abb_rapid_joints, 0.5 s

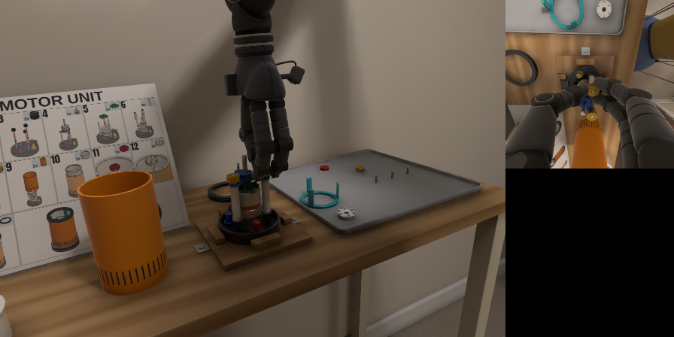R joints 93 27 -115 126 -69 -12 30, 530 -72 130, -1 0 -100, -92 40 1, 5, tips 0 -12 176, 15 15 177, -15 14 177. Torso joints 894. Base. Camera 163 308 307, 68 -66 -32, -71 -70 -7
MoveAbsJ [92.5,27.0,-115.2,126.3,-69.3,-11.9,29.9], vmax, fine, tool0;
g_MoveTo 4.8;
Set_thumb [0.0,-12.4,175.9];
Set_index [15.2,15.4,176.7];
Set_middle [-15.2,14.4,177.0];
Set_torso [893.8];
Set_base [0.0,0.0,0.0];

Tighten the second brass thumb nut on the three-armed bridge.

MoveAbsJ [92.2,27.0,-115.5,126.1,-69.0,-12.2,33.6], vmax, fine, tool0;
g_MoveTo 0.0;
Set_thumb [0.0,-13.3,175.9];
Set_index [15.2,14.5,176.7];
Set_middle [-15.2,13.4,177.0];
Set_torso [898.5];
